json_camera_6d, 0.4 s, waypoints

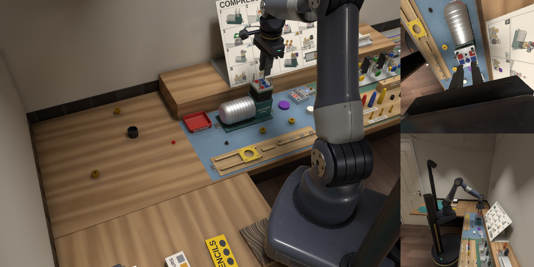R 214 -213 1300, -1 70 71, -41 -65 64, 20. Base. Camera 964, 1 -71 -71
{"arm": {"position": [0.214, -0.213, 1.300], "rotation": [-0.914, 0.284, -0.291, -0.406, -0.652, 0.640], "gripper": 0.020}, "base": [0.000, 0.000, 0.000]}

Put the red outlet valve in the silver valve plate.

{"arm": {"position": [0.140, -0.185, 1.276], "rotation": [-0.837, 0.380, -0.393, -0.547, -0.597, 0.588], "gripper": 0.020}, "base": [0.000, 0.000, 0.000]}
